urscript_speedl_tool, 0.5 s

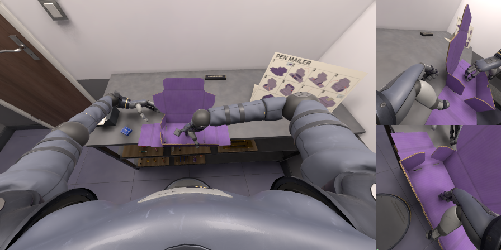R 22 621 264, 16 92 -35, -47 39 79, 96, tips 16 -8 122, 21 104 125, 4 106 125, -13 107 122, -28 103 103. L -205 600 412, 65 49 -58, -64 -5 -76, 75, tips 15 -3 125, 21 -94 126, 4 -92 125, -12 -92 122, -28 -94 108. Base. Head -3 60. Camera 1461, 0 87 50, 100 0 0

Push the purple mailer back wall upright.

speedl(in_tool([0.000, 0.000, 0.000, 0.00, 0.00, 0.00]), a=5) # right
rq_move(1) # right
set_thumb([0.000, 0.000, 0.000]) # right
set_index([0.000, 0.000, 0.000]) # right
set_middle([-0.001, -0.001, 0.002]) # right
set_ring([0.000, 0.000, 0.000]) # right
set_little([0.000, 0.000, 0.000]) # right
speedl(in_tool([0.040, -0.032, 0.088, 0.00, 0.02, 0.01]), a=5) # left
rq_move(61) # left
set_thumb([0.000, 0.009, -0.002]) # left
set_index([0.000, 0.005, -0.001]) # left
set_middle([0.000, 0.000, 0.000]) # left
set_ring([0.000, 0.002, 0.000]) # left
set_little([0.001, 0.003, 0.000]) # left
set_base([0.000, 0.000, 0.000])
set_head([0.00, 0.00])
